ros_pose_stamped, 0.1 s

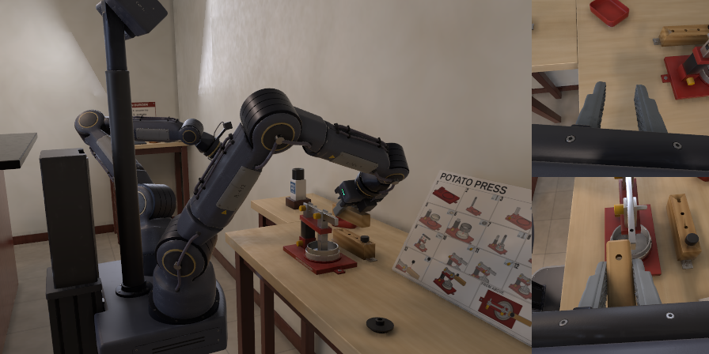R 472 -170 189, 0 77 -64, 100 0 0, 26. L 384 267 218, 75 -16 -64, -21 -98 0, 31. Base. Camera -160 -1110 500, 40 90 -20, 91 -41 -2
right_pose: {position: {x: 0.4718, y: -0.1702, z: 0.1894}, orientation: {x: -0.642, y: -0.640, z: -0.299, w: 0.299}}
right_gripper: {position: 0.0258}
left_pose: {position: {x: 0.3842, y: 0.2666, z: 0.2176}, orientation: {x: 0.901, y: -0.093, z: 0.421, w: 0.045}}
left_gripper: {position: 0.0314}
base: {forward: 0.0000, left: 0.0000, turn_left: 0.000}

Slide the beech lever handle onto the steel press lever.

right_pose: {position: {x: 0.4877, y: -0.1677, z: 0.1515}, orientation: {x: -0.645, y: -0.637, z: -0.300, w: 0.297}}
right_gripper: {position: 0.0001}
left_pose: {position: {x: 0.3847, y: 0.2661, z: 0.2175}, orientation: {x: 0.901, y: -0.093, z: 0.421, w: 0.044}}
base: {forward: 0.0000, left: -0.0001, turn_left: 0.000}
